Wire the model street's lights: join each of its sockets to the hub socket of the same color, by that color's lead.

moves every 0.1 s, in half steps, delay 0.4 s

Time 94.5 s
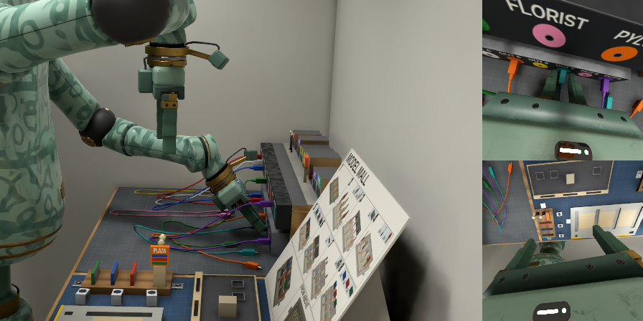C512 R474560541499600499518500402110e470502469 L520626636564577502503500400022e422578672

L446450499
L434436499
L427426501
L427426510
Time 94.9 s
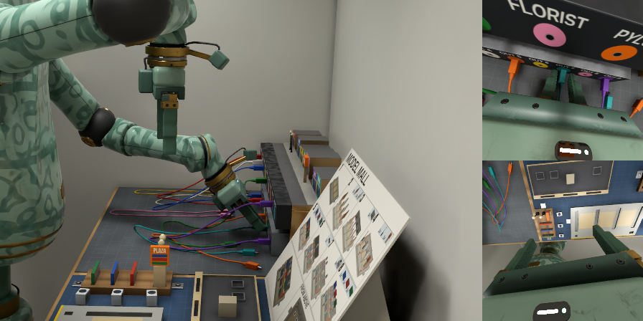C512 R474560541499600499518500402110e470502469 L518625636564577502503500400022e421578673

L439436538
L454454571e453446567
L472474595501498502500
L487488608
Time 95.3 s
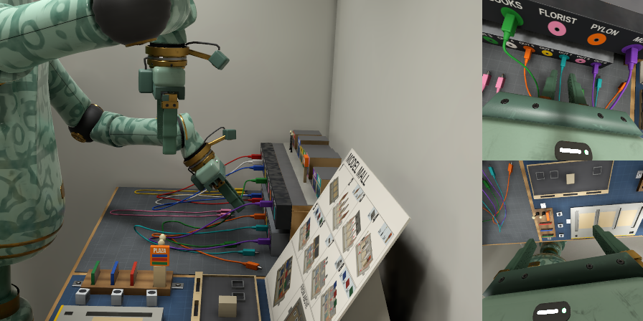C512 R474560541499600500518500402110e470502469 L506613636565576502503500400022e413577680

L493498611
L495500610
L496518604
L501538590500498500500
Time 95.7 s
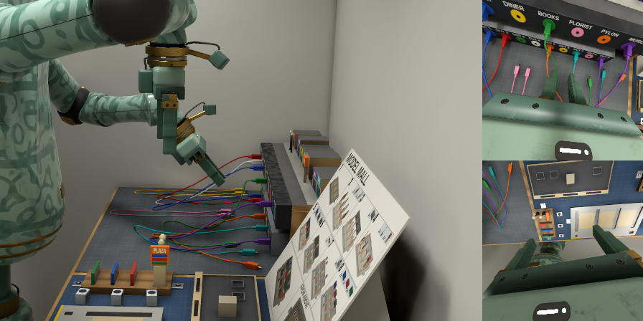C512 R474560541499600500518500402110e470502469 L496603649564576502503500400022e403567693

L505560560
L509568527
L507556508
L504536500
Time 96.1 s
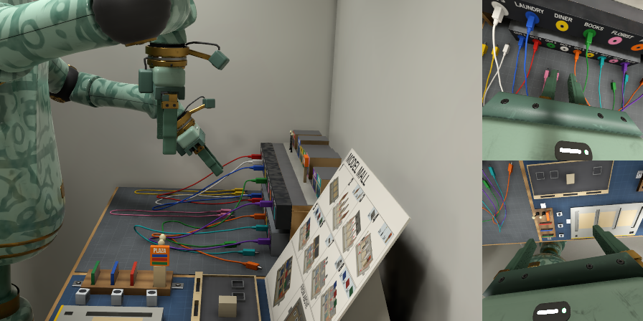C512 R474560541499600500518500402110e470502469 L495605674564577503504500400022e393555702

L502516499
hold
hold
L499500498
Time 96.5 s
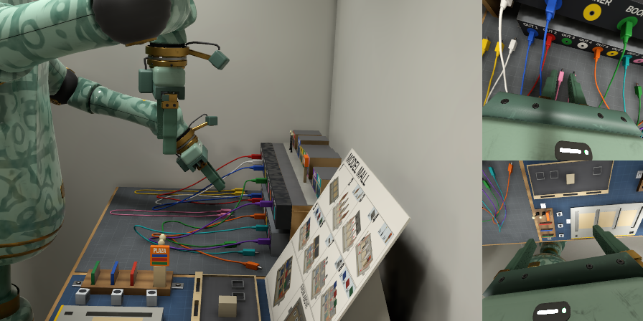C512 R474560541499600499518500402110e470502469 L496617680564577503504500400022e394560700

hold
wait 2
L503514501499502498500
L507530500499504498500
L509538499500504500500
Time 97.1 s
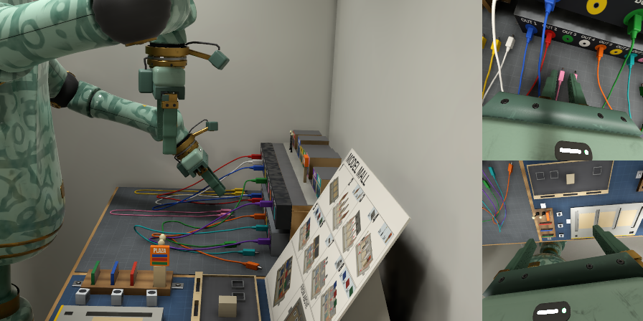C512 R474560541499600499518500402110e470502469 L496619679564577503505500400022e394560699

L508534498500504500500
L506530499
L504528500
L502522499
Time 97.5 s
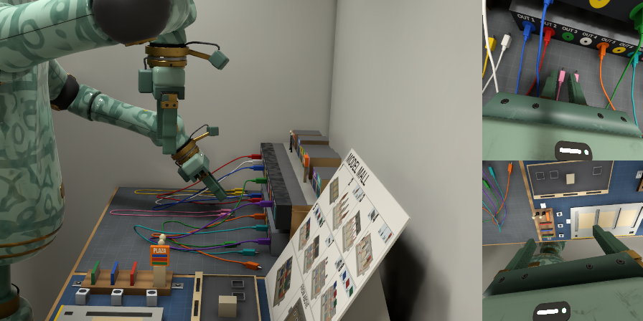C512 R474560541499600499518500402110e470502469 L497623679564576502503500400022e394562698

L502518499
L500510500
L500504500
hold
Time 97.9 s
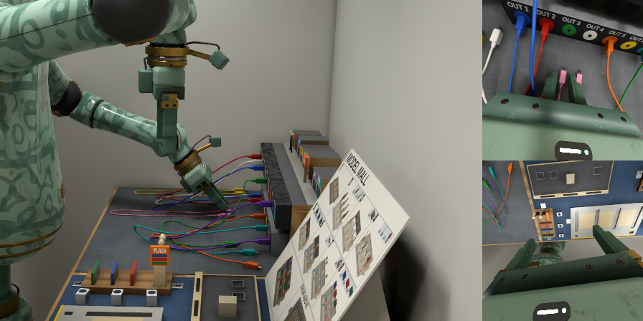C512 R474560541499600499518500402110e470502469 L499630679564576501501500400022e396566695

L500504500501500502478
hold
hold
hold
hold
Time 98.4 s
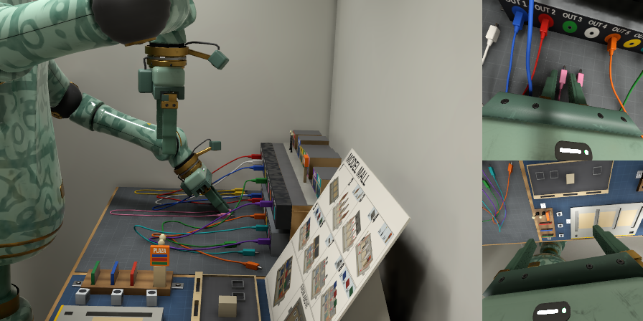C512 R474560541500600500518500402110e470502469 L499631679565576501501500400022e396566695

hold
L497484502
L495464503
L496436500
L496420498
L500406496
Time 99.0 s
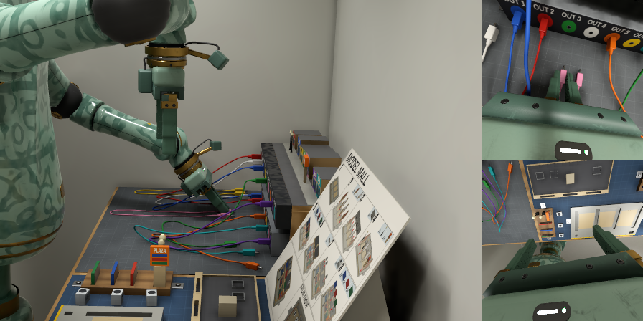C512 R474560541500600500518500402110e470502469 L499631679564576500501500400011e396566695

L503406489
L510418466
L518436441
L527460419500498500500
